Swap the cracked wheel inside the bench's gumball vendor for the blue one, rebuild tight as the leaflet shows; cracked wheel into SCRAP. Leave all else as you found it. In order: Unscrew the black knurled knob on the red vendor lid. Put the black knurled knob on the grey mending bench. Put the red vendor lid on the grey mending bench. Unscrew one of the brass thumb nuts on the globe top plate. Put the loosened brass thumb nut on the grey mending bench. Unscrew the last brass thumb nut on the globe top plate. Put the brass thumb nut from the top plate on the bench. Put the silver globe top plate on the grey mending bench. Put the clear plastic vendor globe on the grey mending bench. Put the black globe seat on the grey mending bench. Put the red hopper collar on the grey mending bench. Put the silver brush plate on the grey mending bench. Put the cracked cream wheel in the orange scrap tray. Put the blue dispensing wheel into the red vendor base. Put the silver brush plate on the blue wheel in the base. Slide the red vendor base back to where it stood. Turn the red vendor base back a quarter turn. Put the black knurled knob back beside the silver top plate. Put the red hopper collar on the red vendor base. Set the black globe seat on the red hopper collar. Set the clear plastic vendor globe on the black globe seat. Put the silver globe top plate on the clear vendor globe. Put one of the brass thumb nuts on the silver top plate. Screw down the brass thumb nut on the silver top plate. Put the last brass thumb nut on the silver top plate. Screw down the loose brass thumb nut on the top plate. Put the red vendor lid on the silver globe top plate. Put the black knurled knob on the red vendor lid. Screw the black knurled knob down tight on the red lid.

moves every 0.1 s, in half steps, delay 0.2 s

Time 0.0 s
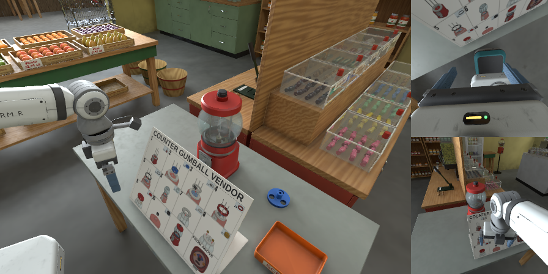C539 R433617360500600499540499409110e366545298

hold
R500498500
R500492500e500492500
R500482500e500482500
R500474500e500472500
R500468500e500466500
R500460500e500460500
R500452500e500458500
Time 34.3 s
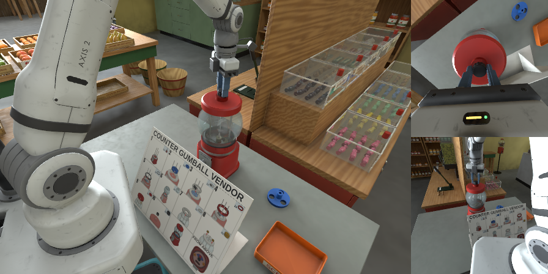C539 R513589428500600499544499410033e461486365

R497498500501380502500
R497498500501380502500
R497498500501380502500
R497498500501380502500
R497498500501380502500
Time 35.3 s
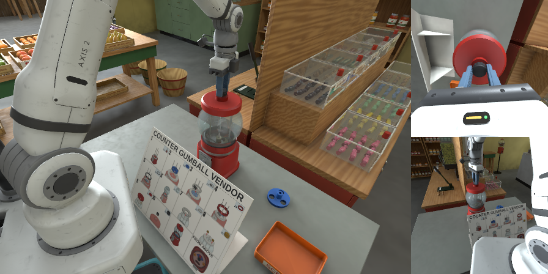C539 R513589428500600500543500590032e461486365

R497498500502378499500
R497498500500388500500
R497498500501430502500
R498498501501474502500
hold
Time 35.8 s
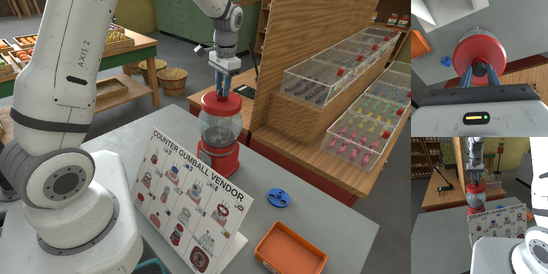C539 R513588428500600500443501582032e461486365

hold
R498498501501500502510
hold
hold
hold
R500500497500510500500
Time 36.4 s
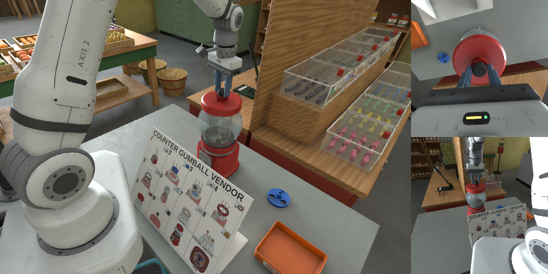C539 R513588428500600500439500579040e461486365

R500500497500550500500
R500500500500594500500
R500500500500616500500
R500500500498620501500
R500500500498620501500
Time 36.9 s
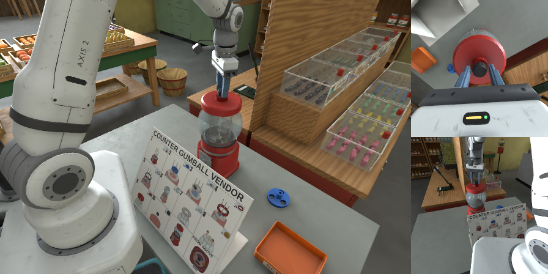C539 R513588428500600500482500598042e461486365

R500500500500620500500
R500500500500620500500
R497500500500620500500
R500500500498620501500
R500500500498620501500
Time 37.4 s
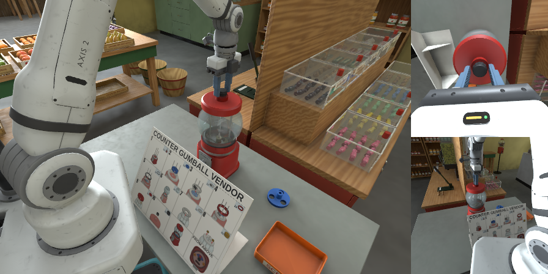C539 R513588428500600500581500559042e461486365

R500500500500620500500
R500498500500620500500
R500498500500620500500
R500500500501620502500
R499500498501620502500
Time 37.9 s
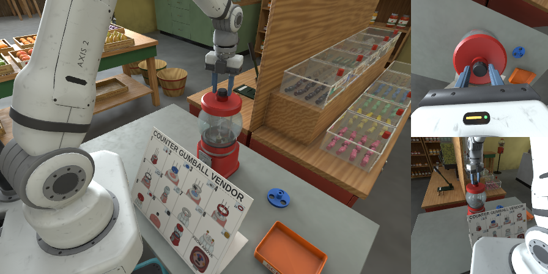C539 R513588428500600500588500453042e461486365

R499500498498620501500
R500500500498620501500
R501500502500620500500
R500498500500620500500
R499498498500620500500
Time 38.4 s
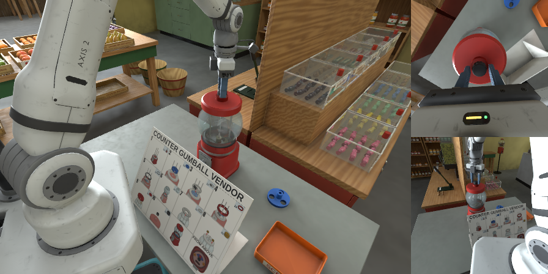C539 R513589428500600500496500400042e461486365

R498500501500620500500
R500500500501620502500
R500500500501620502500
R500500500498620501500
R500500500498618501500
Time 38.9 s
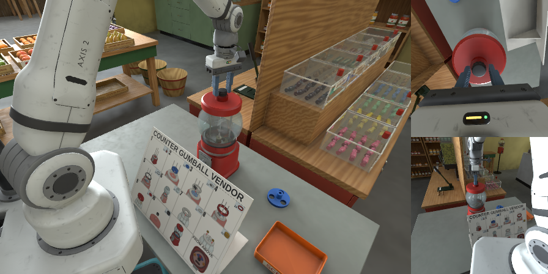C539 R512588428500600500408500460042e461486365

R500500500500610500460
R499498498500570500460
R499498498500526500460
hold
R498500501500492500500
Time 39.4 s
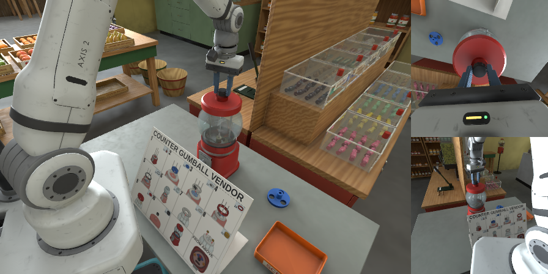C539 R513589428500600500410500544033e461486365

R498500501500450500500
R498498501500404500500
R498498501500384500500
R498498501502378499500
R497498503502378499500
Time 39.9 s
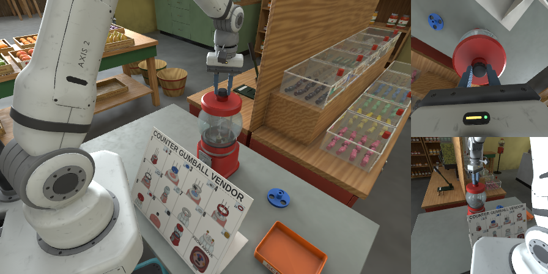C539 R513588428500600500400500500033e461486365

R496498501502378499500
R496498501502378499500
R496498501502378499500
R496498501502378499500
R496498501503378500500
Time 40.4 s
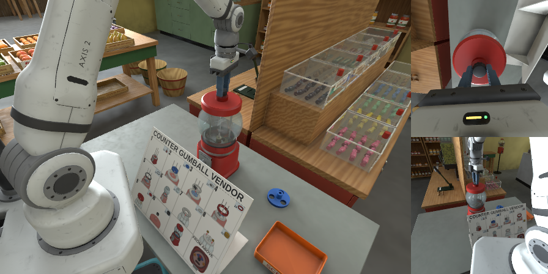C539 R513588428500600499457499410033e461486365

R496498501503378500500
R496498501503378500500
R496498498503378500500
R496498498503380500500
R496498498501380502500
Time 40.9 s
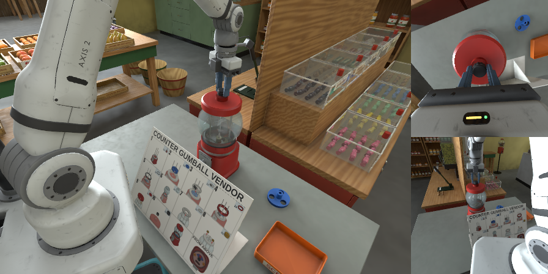C539 R513588428500600499563499422033e461486365

R496498498501378502500
R496498498500378500500
R496498498500378500500
R499498498500378500500
R499498498500378500500
